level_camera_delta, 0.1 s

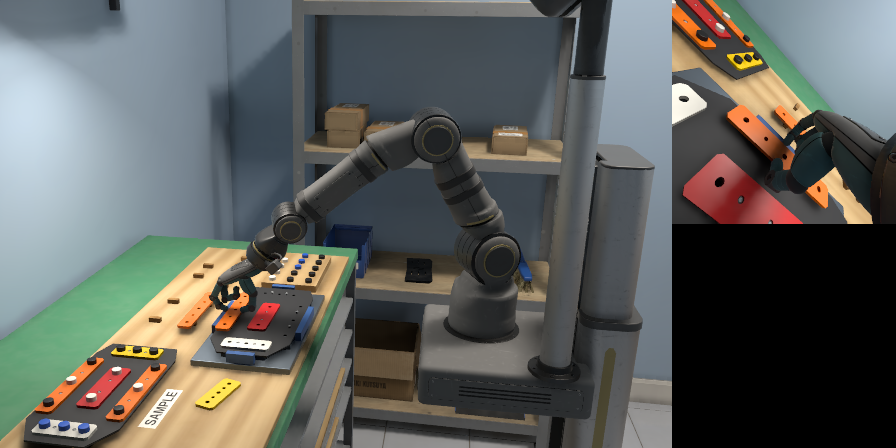R -194 563 1225, -2 100 -3, -99 -1 16, 14, tips 14 21 91, 14 57 92, 5 38 53. Base. Camera 608, 0 30 96, 100 -1 0

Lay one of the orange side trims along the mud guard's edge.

R500504500499500500486t500507497i501492497m500500500 B500500500
